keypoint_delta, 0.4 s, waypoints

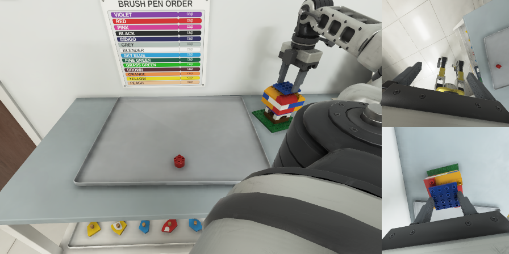R 325 296 567, 0 100 1, 33 0 -94, 57. L -360 59 -6, 0 100 0, 60 0 80, 110. Base. Head -53 41. Camera 446, 0 65 76, 100 0 0

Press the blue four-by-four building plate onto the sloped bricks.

R500504500501500496499500504 L500500501 B500500500 E500500
